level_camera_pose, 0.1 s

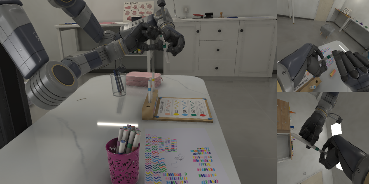R 88 94 819, 90 3 -44, 35 -66 67, 1, tips 17 34 106, 19 56 108, 6 45 63, -10 43 56, -22 42 51. L 93 144 847, -51 53 -68, -84 -11 54, 1, tips 18 -34 107, 19 -55 109, 7 -45 62, -10 -43 56, -22 -42 51. Base. Camera 404, -1 33 95, 100 3 0
R522523455590503456535434567001t500500500i500500500m500500500r500500500l500500500 L523536462449553432416489554001t500500500i500500500m500500500r500500500l500500500 B500500500

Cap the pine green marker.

R522524455590503456535434567000t501506497i501494497 L523536462449553432416489554000t500494497i501507496
